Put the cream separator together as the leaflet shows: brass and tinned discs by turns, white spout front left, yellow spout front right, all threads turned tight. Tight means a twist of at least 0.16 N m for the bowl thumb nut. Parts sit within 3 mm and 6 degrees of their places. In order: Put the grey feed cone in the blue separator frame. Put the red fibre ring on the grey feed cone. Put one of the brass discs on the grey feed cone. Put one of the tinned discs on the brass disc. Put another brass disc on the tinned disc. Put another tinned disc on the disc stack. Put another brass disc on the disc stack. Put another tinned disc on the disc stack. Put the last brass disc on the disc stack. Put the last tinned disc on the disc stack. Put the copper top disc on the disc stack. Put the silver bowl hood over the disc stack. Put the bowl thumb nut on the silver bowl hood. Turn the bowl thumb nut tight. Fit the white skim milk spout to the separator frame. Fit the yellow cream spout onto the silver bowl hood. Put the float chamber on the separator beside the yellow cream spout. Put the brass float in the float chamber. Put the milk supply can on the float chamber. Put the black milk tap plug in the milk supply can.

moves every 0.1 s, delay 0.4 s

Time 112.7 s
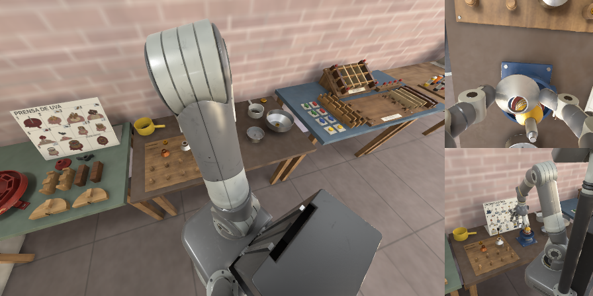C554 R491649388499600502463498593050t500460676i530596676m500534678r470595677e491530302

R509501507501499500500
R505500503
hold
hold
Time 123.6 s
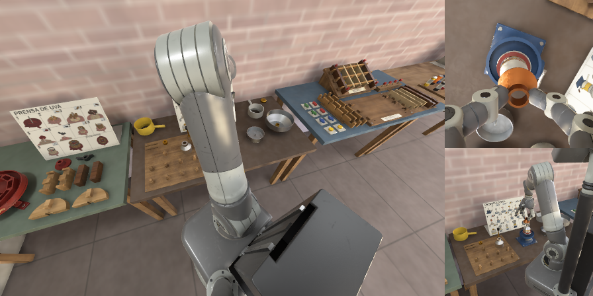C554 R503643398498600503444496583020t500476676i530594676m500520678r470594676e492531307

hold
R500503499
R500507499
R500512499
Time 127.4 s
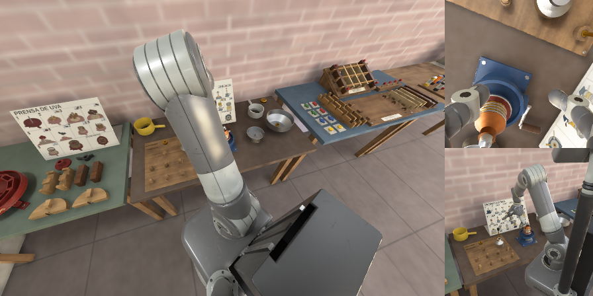C554 R475657393499600502441497581078t500449676i530622659m500550678r470625657e480535308

R460521493500498501500
R467517495
R477512496
R486508497
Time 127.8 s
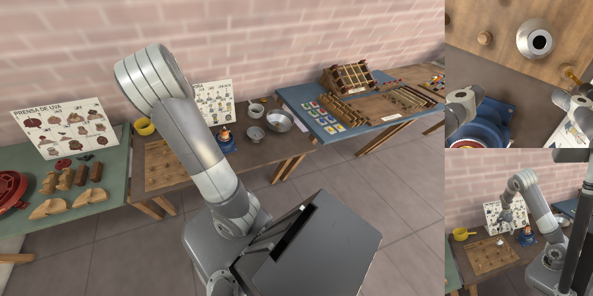C554 R455668390499600502438498579081t500446676i530622659m500551678r470625657e470541310

R494503499
hold
hold
hold
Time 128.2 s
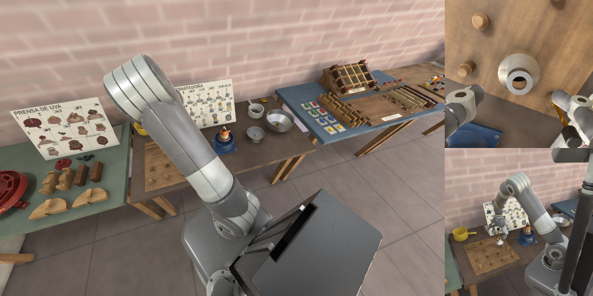C554 R444674388499600502438498578081t500446676i530622659m500551678r470625657e464545311

R501504500
R501509500499499500500
R501517500e491509507
R501524501500500500500
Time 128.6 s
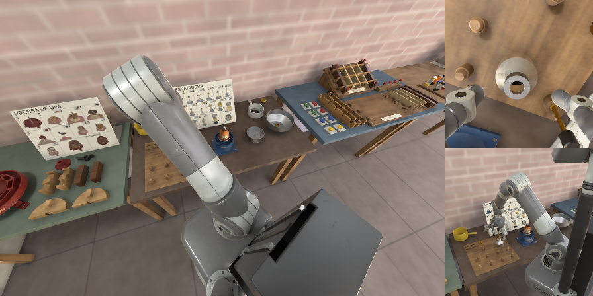C554 R443674388499600502438498578081t500446676i530622659m500551678r470625657e464545311

R500528500
R500527500
R500521500
R500513500
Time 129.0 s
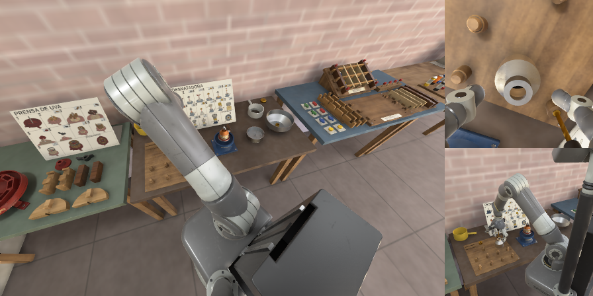C554 R444681388499600501437498578081t500446676i530622659m500551678r470625657e460548314

R500505500
hold
hold
Rt500504500i500502498m500496500
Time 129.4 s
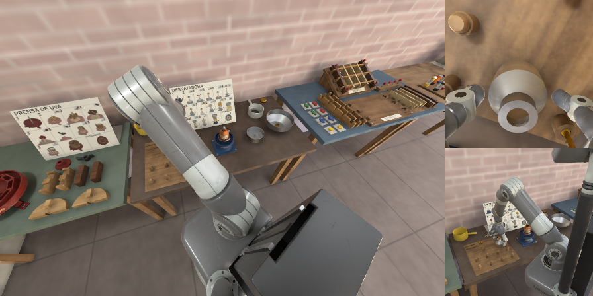C554 R444691388499600501437498578081t500446676i530622659m500551678r470625657e458553318

Rt500505500m500495500
Rm500495500
Rt500505500i500503497m500495500
Rt500505500m500495500
Rt500505500m500495500
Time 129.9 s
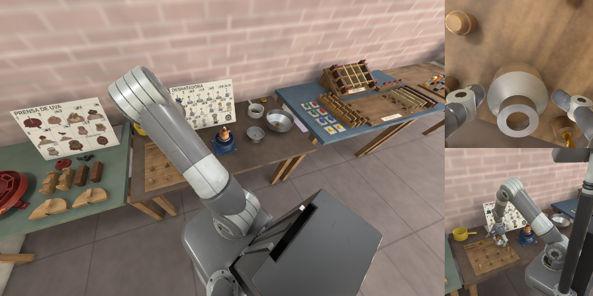C554 R444691388499600501437498578077t500448676i530622660m500549678r470625657e458553318

Rt500505500m500495500
R500500500t500499500m500495500
Rt500503500r500499501
Rt500507499i500501499m500491498r500495504
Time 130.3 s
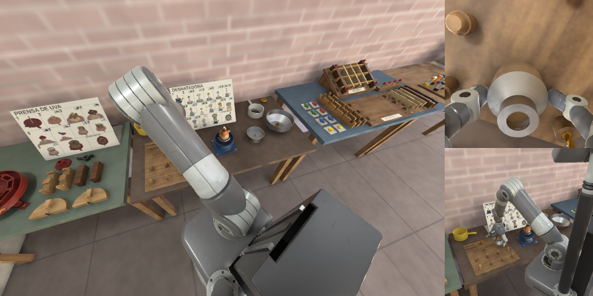C554 R444691388499600501437498578067t500453676i530621661m500543678r470625657e458553318

Rt500511498i500496503m500486497r500493506
Ri500493506m500485497r500492506
Rt500511498i500493506m500484497r500492506
Ri500495504r500492506
Ri500495503r500492505
Rr500492505
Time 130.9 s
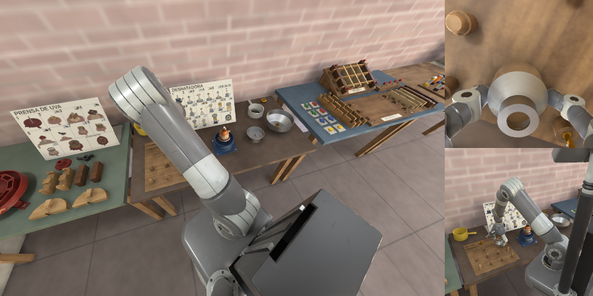C554 R444691388499600501437498578063t500454676i530617664m500541678r470620661e458553318

Ri500498501r500492505
R500499500i500495503r500492505
R500496500i500494504r500492504
R500491500r500492504
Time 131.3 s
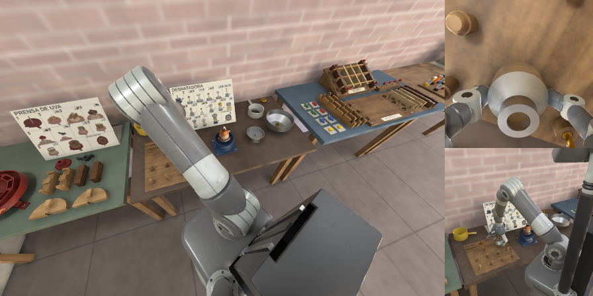C554 R444691388499600501437498578063t500454676i530608670m500541678r470609668e458552318

R500482500r500493504
R500474500i500499500r500495503
R501465500
R503457500
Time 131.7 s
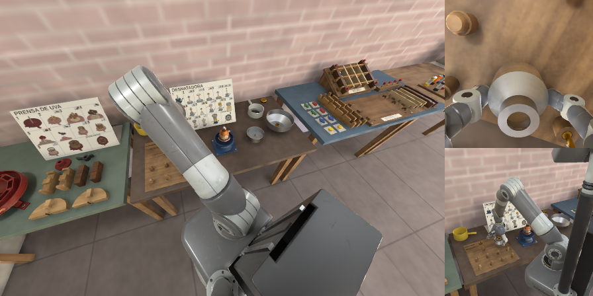C554 R444690388499600501437498578063t500454676i530604672m500541678r470601673e458552317

R508452501i500498501
R515451503i500496502
R524453505
R532457506e523485489
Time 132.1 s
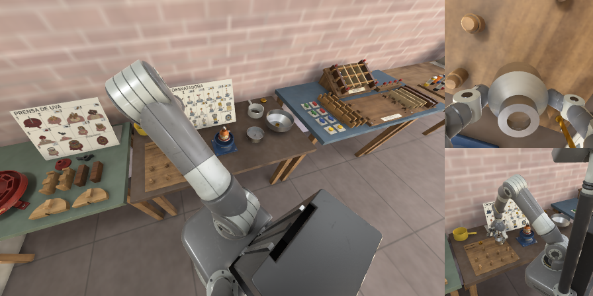C554 R444677388498600502437498578063t500454676i530602673m500541678r470595676e464545311

R539464506
R543470507i500498501
R547476508
R549481508
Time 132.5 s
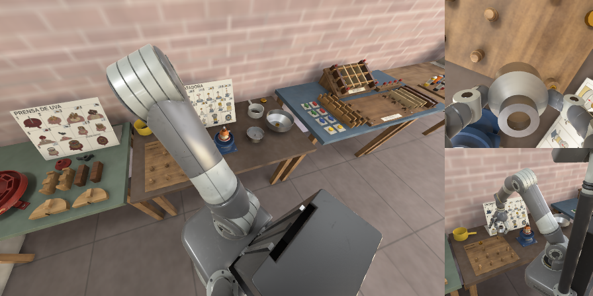C554 R452657389498600502437497578063t500455676i530599675m500541678r470595676e474536305

R551487508
R551491508
R548496508
R543499507
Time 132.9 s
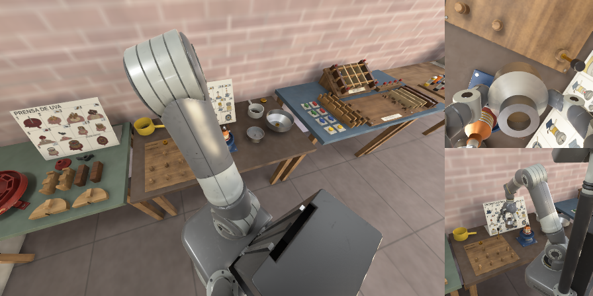C554 R471645392498600502437498578063t500455676i530597676m500541678r470595676e485532303

R535501506
R528502504
R519502503
R511501502
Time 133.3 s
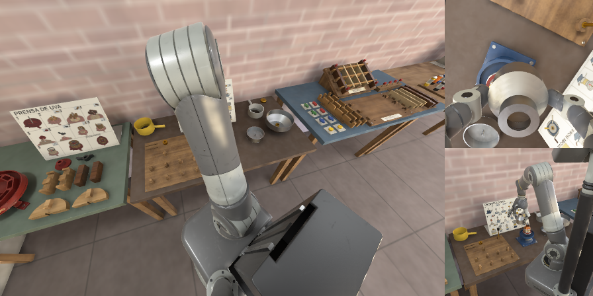C554 R493642396498600501437498578063t500454676i530597676m500541678r470595676e491531306

R504500501
hold
hold
R501503500
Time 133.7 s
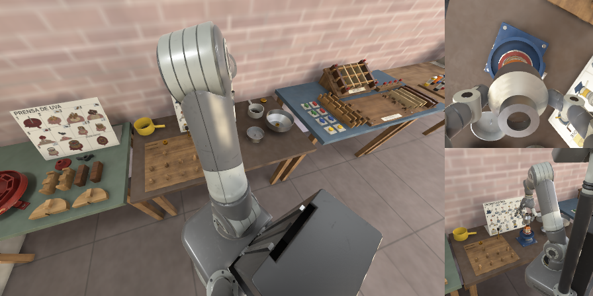C554 R504643398498600501437498578063t500455676i530597676m500541678r470595676e492532309

R501507500
R501514500e493504506
R500519500
R500521500
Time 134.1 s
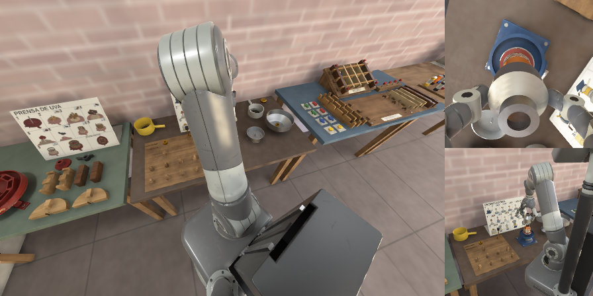C554 R505644398499600501437498578063t500455676i530597676m500541678r470595676e492532309

R500521500
R500522499
R500523500
R500522500
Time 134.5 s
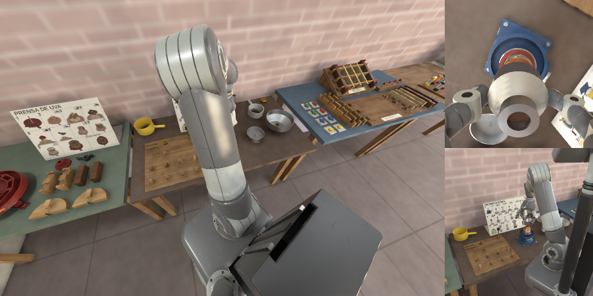C554 R505651398499600501437498578063t500455676i530597676m500541678r470595676e489534313

R500520500
R500515499
R500510500t500508499m500488498
R500504500t500503500m500496500
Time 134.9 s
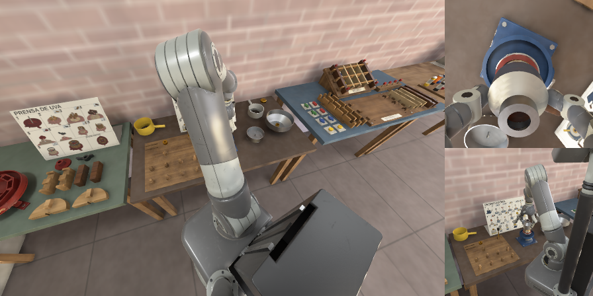C554 R505661398499600501437499578063t500455676i530597676m500541678r470595676e487537318

Rt500499500m500501500
Rt500498500m500502500
Rt500497500m500503500
Rt500497500
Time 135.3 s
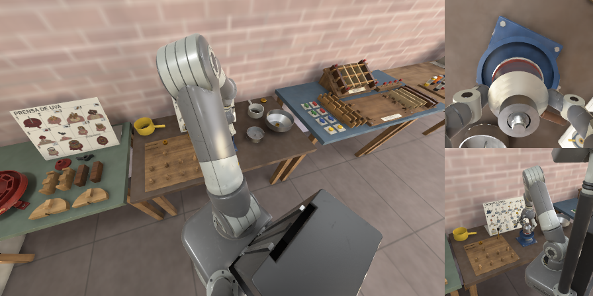C554 R505668398499600501437498578063t500454676i530597676m500541678r470595676e486539321

Rm500502500
Rt500499500i500509495m500502500r500510495
Ri500516490m500502500r500518490
Ri500520487r500520488
Ri500516489r500516489
Ri500513491r500513490
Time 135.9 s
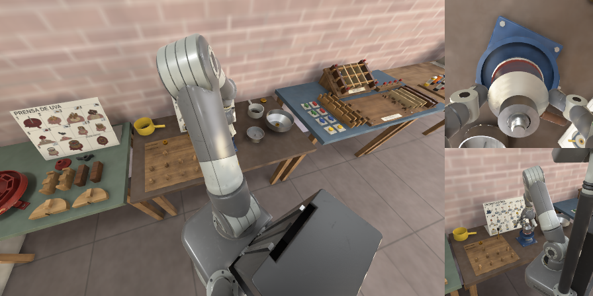C554 R505668398499600501437498578071t500451676i530598675m500545678r470596676e486539321

Ri500509493r500510492
R500499500t500496500m500504500
R500494500t500495500m500505500
R500487500
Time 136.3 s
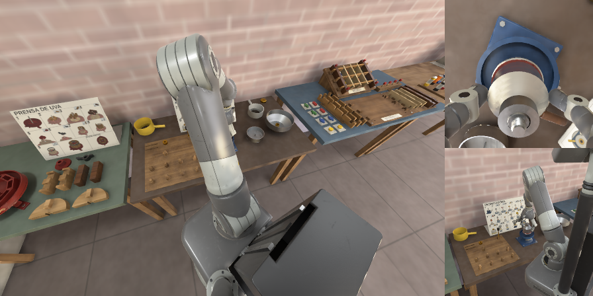C554 R505668398499600501437498578072t500451676i530619662m500546678r470618663e486539321

R498476500i500501499
R494466500
R485461500
R474461501t500505500m500496500e498492480
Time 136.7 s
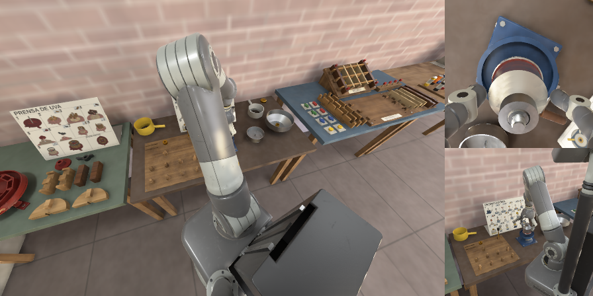C554 R505665398499600501437498578079t500447676i530624658m500550678r470624658e487538319

R462468502t500512500m500488500
R453478502t500512500m500488500
R449490503t500512500m500488500
R447498503500499500500t500507500m500494500
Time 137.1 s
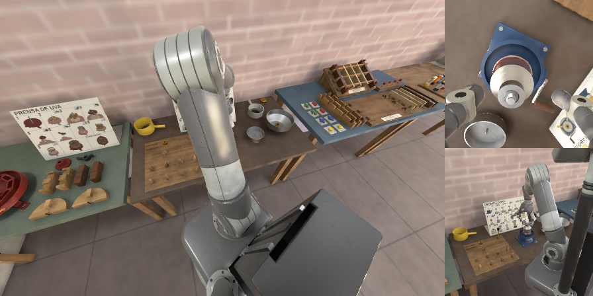C554 R498649398498600502437498578080t500447676i530625657m500551678r470624657e488533310

R445505502500499500500t500506499i500498502m500490498r500498501
R447510502t500503500i500500499m500497500r500501499
R448515502i500499500m500498500r500501499
R449517502t500510498i500497502m500487497r500498502
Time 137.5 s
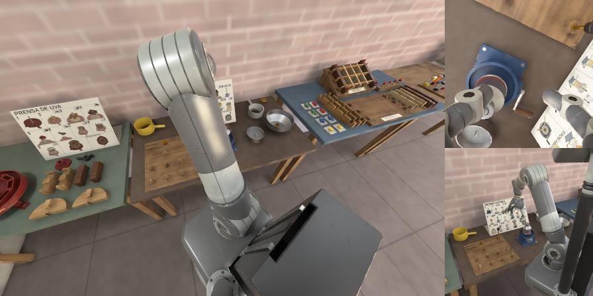C554 R476643399499600502437498578055t500459676i530625657m500538678r470624657e482534307

R450519502500499501500t500503500i500501499m500499500r500501500e472517507
R451522502t500505499i500500501m500492499r500499501
R452525502t500499501i500502499m500506502r500502499
R453527502
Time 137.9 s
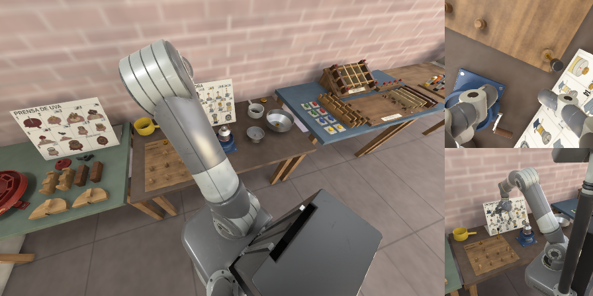C554 R453649400499600501437499577045t500463676i530623658m500532677r470624657e472540310

R454529502
R456531502
R458533502501499501500r500502498
R462535502r500502498
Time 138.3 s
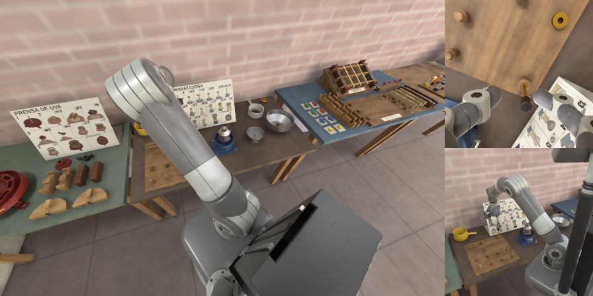C554 R432659401499600501436499577041t500466675i530625657m500530678r470625657e459550314

R468534502
R476530502
R485522501r500503497
R492514501
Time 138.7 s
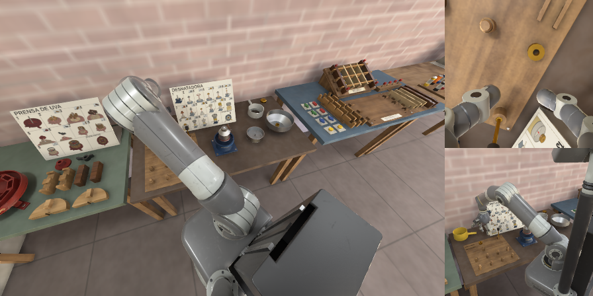C554 R413674401500600501436499576043t500466676i530625657m500532678r470623659e448562319

R497506501
R500502500
hold
hold
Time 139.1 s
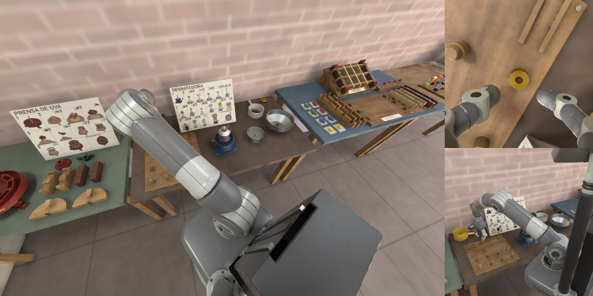C554 R405684402499600501436499576043t500466676i530624657m500532678r470623659e444570322

R501504500
R501509500
R501516500e494509501
R501520500
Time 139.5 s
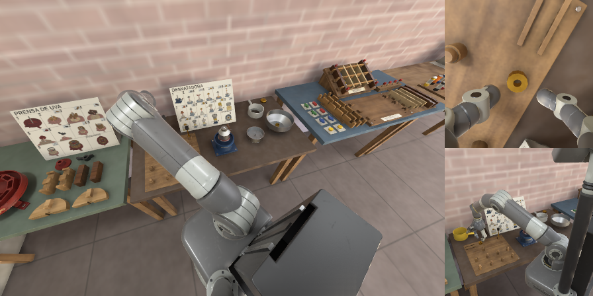C554 R405685402499600502435498576043t500466676i530624657m500532678r470623659e444570322

R500518500
R501511500
R500505500
hold
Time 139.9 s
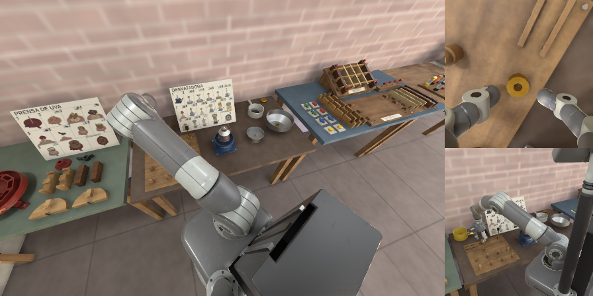C554 R405691402499600501435498576043t500466676i530624657m500532678r470623659e442574322

R500500500
Rt500504500m500496500r500502498
Rt500505500m500495500
hold
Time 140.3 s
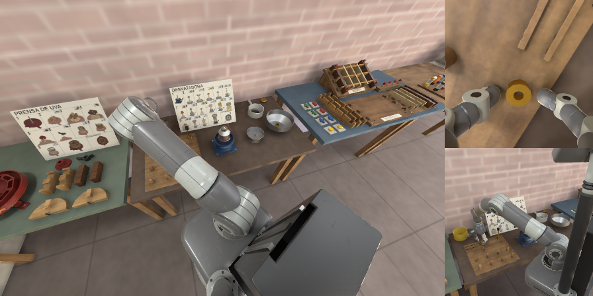C554 R405694402499600501435498576043t500466676i530624657m500532678r470623659e441575323

Rt500505500m500495500
Rt500505500m500495500
Rm500495500
Rt500505500m500495500
Rt500500501m500499500
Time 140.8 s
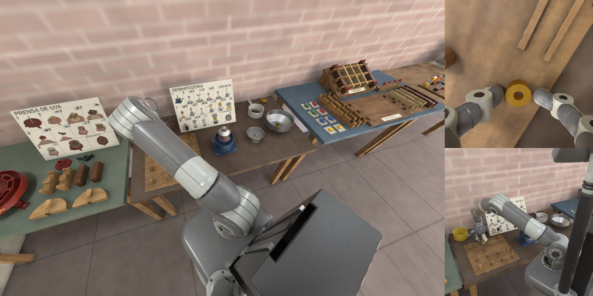C554 R405694402499600501435498576034t500470676i530624657m500527678r470622660e441575323

Rt500504499i500499501m500493498r500502498
Rt500508497i500495504m500487495r500498501
Rt500512495i500491507m500482493r500494505
Rt500511496i500492507r500492506
Rt500512496i500492506m500483494r500494504
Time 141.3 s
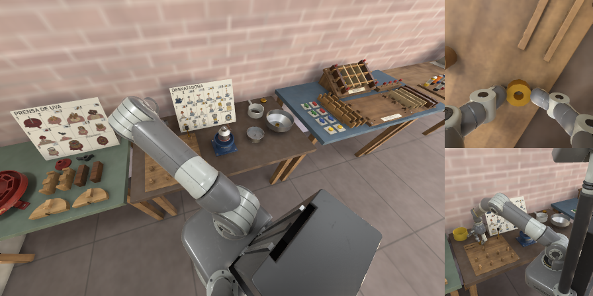C554 R405694402499600502435498576027t500473676i530624657m500524678r470621660e441575323

Ri500492506r500495503
Ri500492505r500499501
R500499500i500492505r500502499
R500496500i500492505
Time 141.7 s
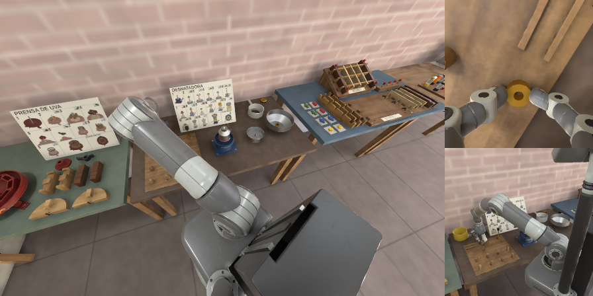C554 R405694402499600501435498576024t500475675i530616665m500523678r470610669e441575323

R501492500i500492505
R505485500500499500500
R510478499500497500500
R519473499500493500500
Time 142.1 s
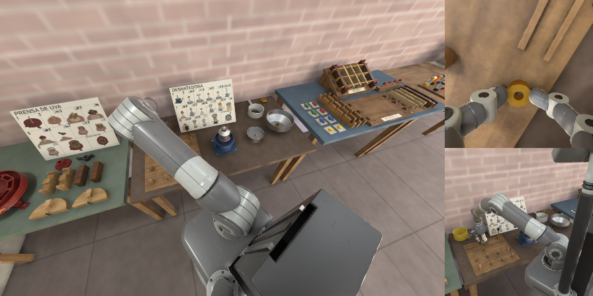C554 R405694402499600501435498576024t500475675i530606671m500523678r470608671e441575323

R528471499500488500500
R535470499500482500500
R540469498499476499500
R544470498499474499500
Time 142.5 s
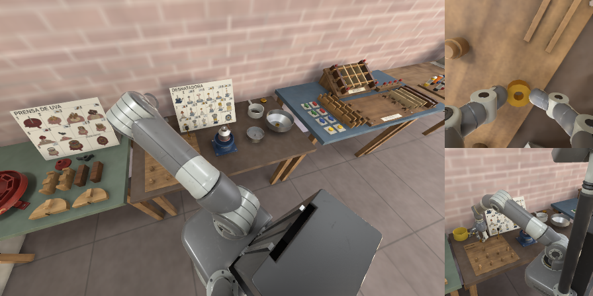C554 R410685401498600502431498573024t500475675i530600674m500523678r470608670e446567321

R544472499499474499500
R545474498500473499500
R547475498500473499500
R548476498499474499500
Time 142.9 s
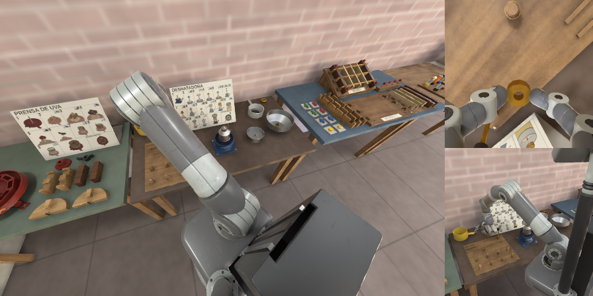C554 R427672401498600501411497546024t500475675i530600675m500523678r470608670e459553320

R548478499499474499500e529483494
R548479498499473500500e528485493
R549480498499473500500
R550482498500474499500
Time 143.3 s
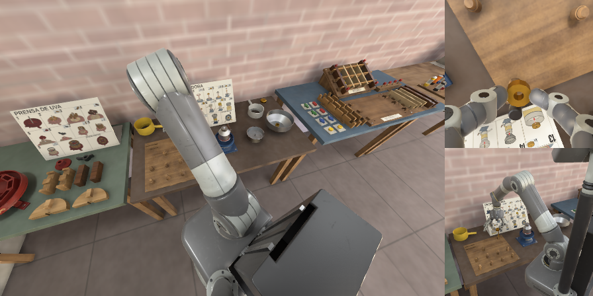C554 R448661400498600501400498507024t500475675i530600675m500523678r470608670e474542318

R549484498500474499500
R550486498499474499500
R551489499499475499500
R548492499500478499500
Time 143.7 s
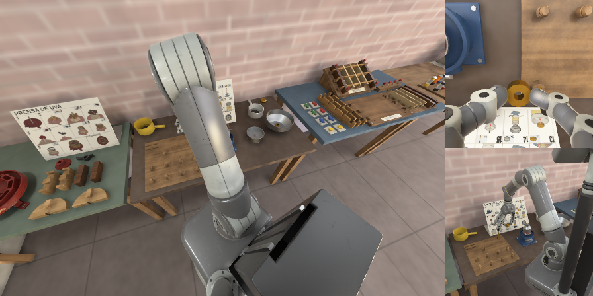C554 R469652399498600500406498466024t500475675i530600675m500523678r470608670e487535314

R542495498500483499500
R534498498499490500500
R526500500499495500500
R518501500500498499500
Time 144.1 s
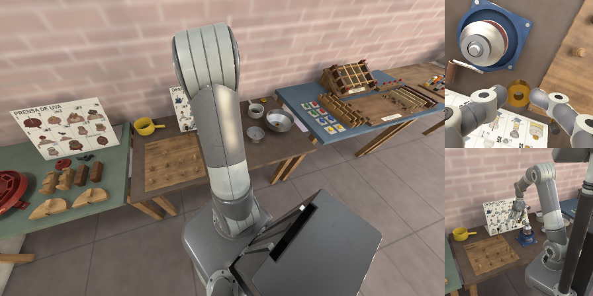C554 R491647398498600499426498433024t500475675i530600675m500523678r470608670e498532311

R511501499
R506500500
hold
R500500500
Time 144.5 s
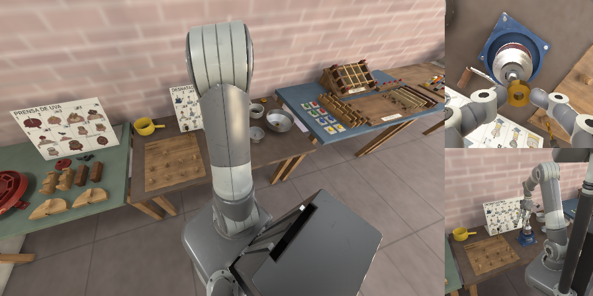C554 R503647397498600498433498425024t500475675i530600675m500523678r470608670e501531311

hold
hold
R500502500
R500504500
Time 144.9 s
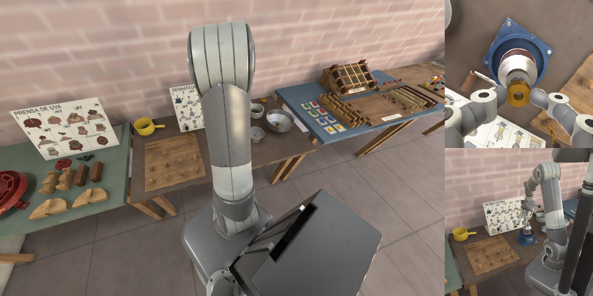C554 R505647398499600498433498426024t500475675i530600675m500523678r470608670e502531311

R500507500
R500509500
R500508500
R500505500
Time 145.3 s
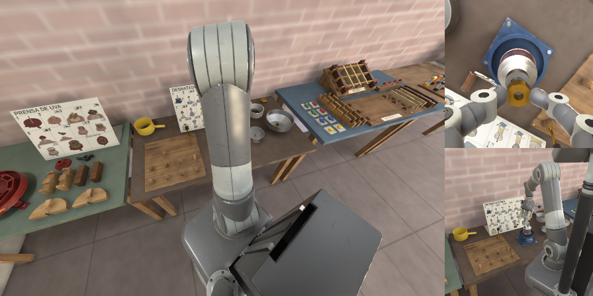C554 R505648398499600499433498426024t500475675i530600675m500523678r470608670e502532312

R500503500
hold
hold
R500501500500510500500
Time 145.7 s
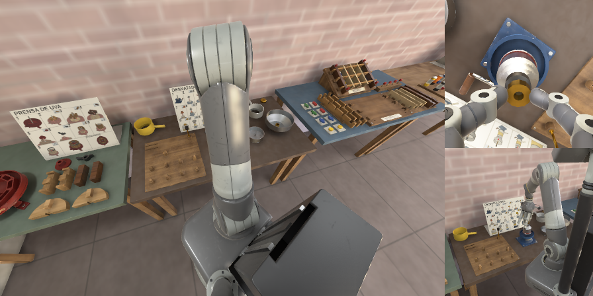C554 R505651398499600498433498426024t500475675i530600675m500523678r470608670e501532313

R500501500500522500500
R500501500500535500500
R500501500500546500500
R500501500500551500500e489501499
R500501500500552500500
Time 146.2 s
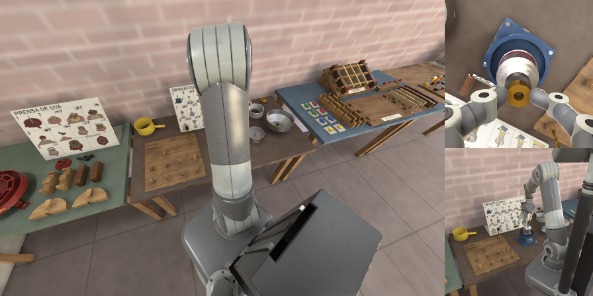C554 R505651398499600499426498433024t500475675i530600675m500523678r470608670e501532313

R500501500500552500500
R500501500500552500500
R500501500500552500500
R500501500500552500500e485503499
